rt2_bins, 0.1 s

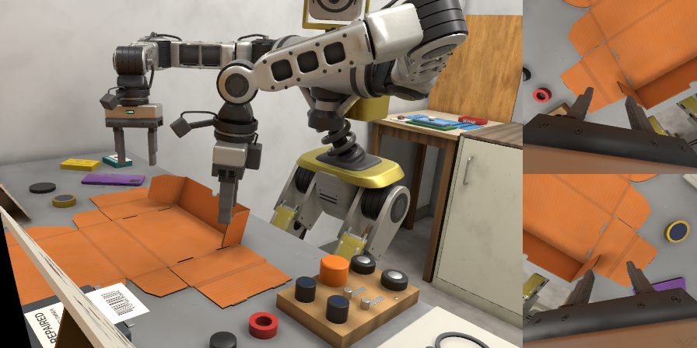R 474 -167 109, 1 8 -100, 67 -74 -5, 58. L 491 166 110, 0 -8 -100, -73 -68 5, 58. Base. Camera 936 695 391, -67 -68 -30, -73 69 5

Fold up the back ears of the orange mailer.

0 132 128 127 127 131 94 120 132 128 126 129 131 162 120 128 128 128
